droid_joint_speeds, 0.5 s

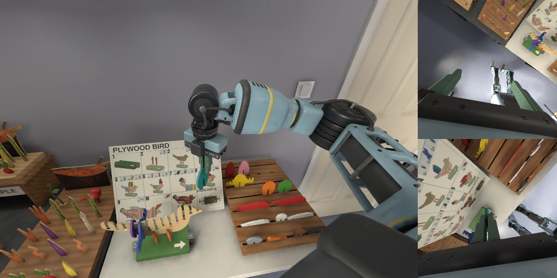R joints 112 43 -86 102 -85 97 -59, 480 -215 258, 1 -1 -100, -88 -48 0, 5. L joints 7 132 38 111 137 -94 41, 344 304 460, 0 0 -100, 0 -100 0, 110. Torso joints 477. Base. Head -28 32. Camera 143 -43 600, 74 -40 -53, -48 -88 0

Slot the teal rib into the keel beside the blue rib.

[-0.02, -0.51, 0.04, -0.26, -0.02, 0.00, -0.48, 1.00, 0.00, 0.00, 0.00, 0.00, 0.00, 0.00, 0.00, 0.00, 0.000, 0.000, 0.000, 0.000, 0.00, 0.00]
